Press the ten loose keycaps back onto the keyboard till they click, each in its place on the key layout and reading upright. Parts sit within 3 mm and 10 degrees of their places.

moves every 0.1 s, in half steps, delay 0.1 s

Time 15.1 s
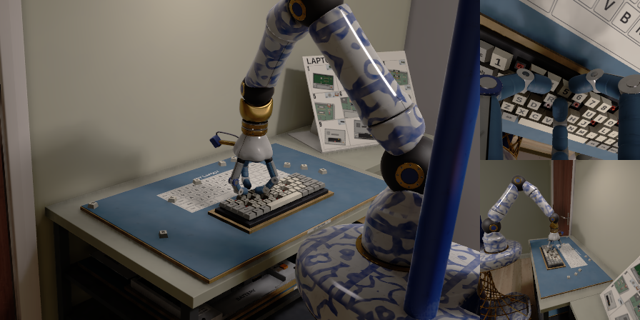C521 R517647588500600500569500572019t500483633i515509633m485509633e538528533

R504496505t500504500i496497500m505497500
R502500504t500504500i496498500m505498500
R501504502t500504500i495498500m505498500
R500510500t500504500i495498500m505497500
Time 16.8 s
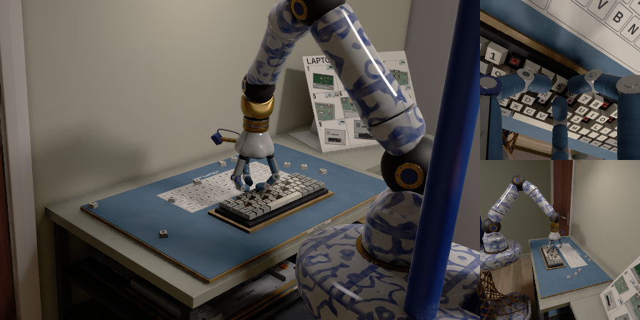C521 R516645590501600500563500577030t500476634i520511633m481511633e538529533

R449490539500442500500t500497499
R434494549500424500500t500500499
R423496554501410502500t500500499
R418502558501406502500
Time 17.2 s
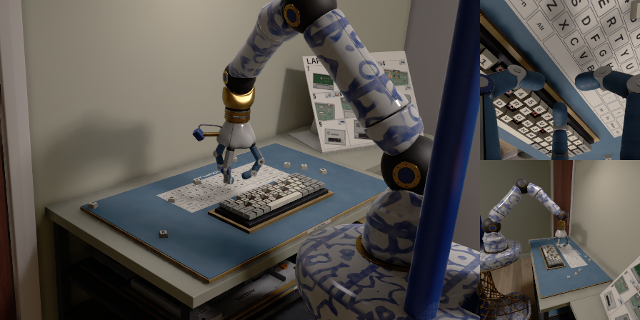C521 R502644600501600500513500599037t500473633i523513633m477513633e534535542

R420508558500408500500
R432520550500420500500
R447530540501438502500
R465530526501458502500
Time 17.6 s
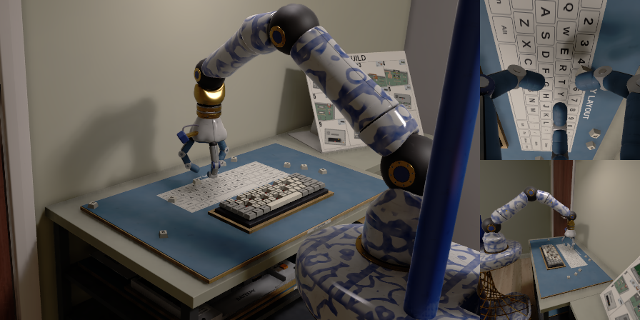C521 R487648611501600499454501589037t500473632i523513633m477513633e530548553

R481526512501478502500
R493514505501492502500
R499504503501498502500
R500500500
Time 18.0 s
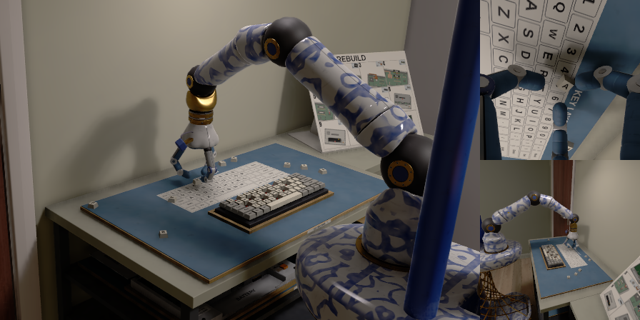C521 R484651613501600499445501584037t500473632i523513633m477513633e529552556

hold
R500502500500502500500t500503500i497498500m503499500
R500510500500510500500t500508500i492495500m507496500
R499516498500518500500t500512500i490494500m511494500
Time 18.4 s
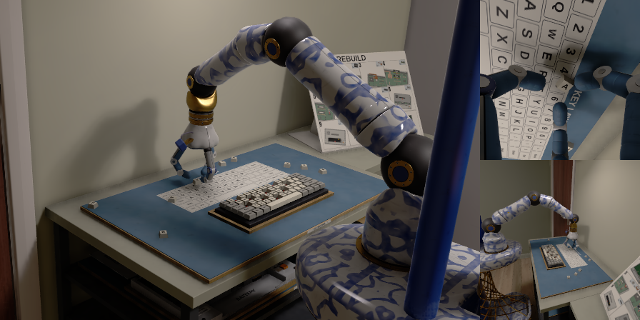C521 R484652613501600499448501585031t500477632i520512633m479512633e528552556

R499514498500514500500t500500499i498499499m502499499
R500508500t500500499i498499498m502499498
Rt500501500i497498500m503498500
Rt500503501
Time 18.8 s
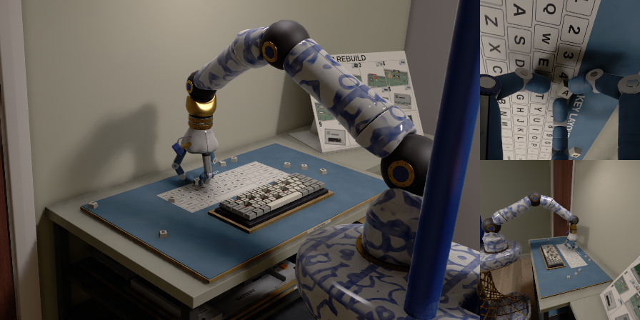C521 R484654613501600499453501588022t500480632i516509632m484510632e528553556

Rt500504501
Rt500499500i499500499m501500499
Rt500500499i498499498m502499498
hold
hold
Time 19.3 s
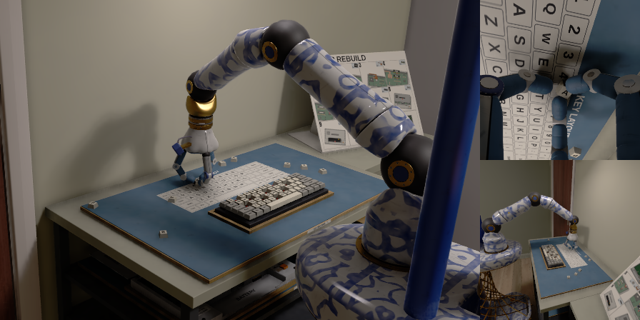C521 R484654613501600499453501588017t500483632i514507633m485507633e528553556

Rm502500499
R500498500
R500488500
R501474497500502500500
